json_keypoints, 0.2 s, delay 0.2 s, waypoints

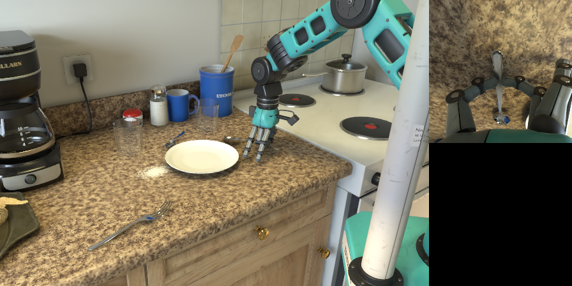R 376 393 17, 0 -1 -100, -92 40 0, 4, tips 0 -12 108, 19 78 115, 0 7 109, -19 81 113. Camera -598 357 482, 89 17 -42, 19 -98 0
{"arm": {"points": [376.6, 394.5, 137.1, 387.3, 388.3, 17.1, 365.6, 397.8, 17.0], "thumb": [0.0, -11.6, 107.8], "index": [19.3, 78.3, 114.7], "middle": [0.0, 6.9, 108.5], "ring": [-19.3, 81.4, 112.8]}}

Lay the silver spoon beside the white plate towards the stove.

{"arm": {"points": [377.0, 394.7, 124.4, 386.2, 389.3, 4.5, 367.9, 397.4, 4.4], "thumb": [0.0, -8.1, 105.6], "index": [19.3, 77.4, 114.9], "middle": [0.0, 3.6, 106.1], "ring": [-19.3, 81.8, 112.7]}}
